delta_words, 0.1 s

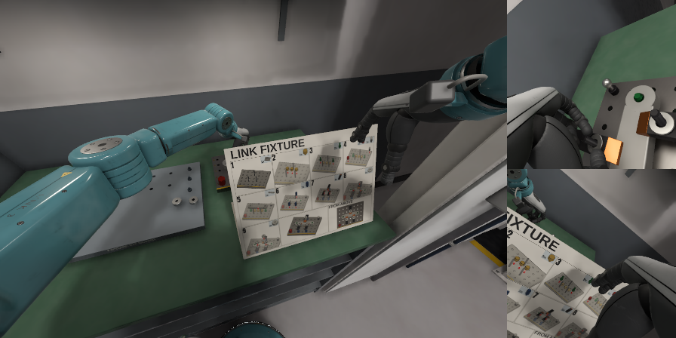R 218 198 245, 0 100 0, 3 0 100, 96, tips 15 -12 123, 21 106 124, 4 106 125. L -48 431 549, 0 100 0, -40 0 -92, 12, tips 18 -28 107, 18 -66 108, 6 -44 67. Base. Camera 496, 0 69 72, 100 0 0

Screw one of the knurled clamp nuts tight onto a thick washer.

L up 3 open 1t500500500i500500500m500500506 B500500500
